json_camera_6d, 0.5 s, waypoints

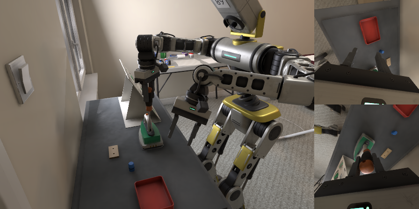R -33 -31 832, 4 90 43, -49 39 -78, 33. L 73 106 659, -33 92 24, -93 -36 9, 54. Base. Camera 574, -4 -90 -43
{"right": {"position": [-0.033, -0.031, 0.832], "rotation": [0.868, 0.183, -0.461, -0.495, 0.391, -0.776], "gripper": 0.033}, "left": {"position": [0.073, 0.106, 0.659], "rotation": [-0.169, 0.189, -0.967, -0.930, -0.356, 0.093], "gripper": 0.054}, "base": [0.000, 0.000, 0.000]}

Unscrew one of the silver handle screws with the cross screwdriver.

{"right": {"position": [-0.036, -0.029, 0.832], "rotation": [0.871, -0.248, 0.424, 0.489, 0.357, -0.796], "gripper": 0.000}, "left": {"position": [0.073, 0.107, 0.659], "rotation": [-0.170, 0.189, -0.967, -0.930, -0.356, 0.093], "gripper": 0.054}, "base": [0.000, 0.000, 0.000]}
